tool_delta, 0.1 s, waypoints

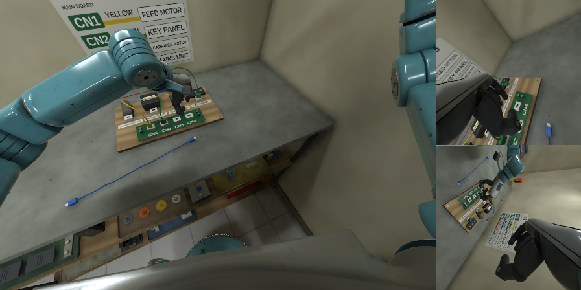R 133 78 503, -11 71 70, -99 0 -15, 16, tips 17 25 107, 17 68 108, 7 44 74. L -105 325 372, 1 100 1, -20 1 -98, 16, tips 17 -25 107, 17 -69 108, 7 -44 74. Base. Camera 1251, 0 83 56, 100 0 0

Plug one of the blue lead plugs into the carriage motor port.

R500500500499500500501t500500500i500500500m500500499 L493527507502524474499t500501500i500499500m500500500 B501500500
